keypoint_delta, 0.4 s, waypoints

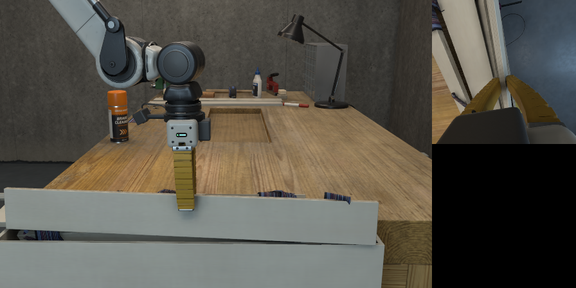R -54 314 784, 2 100 0, -3 0 -100, 10. Camera 478, 0 24 97, 100 0 0

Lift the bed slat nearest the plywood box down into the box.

R499495486500493537503501548
